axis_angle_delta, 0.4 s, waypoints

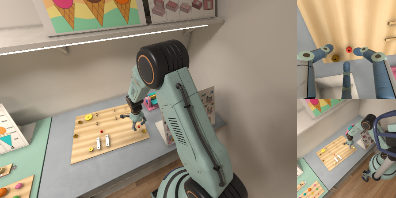R 448 79 66, 1 0 -100, 73 -69 0, 48, tips 0 -42 148, 23 14 147, -23 14 147. Base. Camera 41 178 754, 63 -28 -72, -40 -91 0

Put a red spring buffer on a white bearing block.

position: -0.1 0.0 -0.8; rotation: -0.28 0.77 0.58 0.9; gripper: 5.0; thumb: 0.0 -0.3 -0.1; index: 0.0 0.0 0.0; middle: 0.0 0.0 0.0
base: 0.0 0.0 0.0
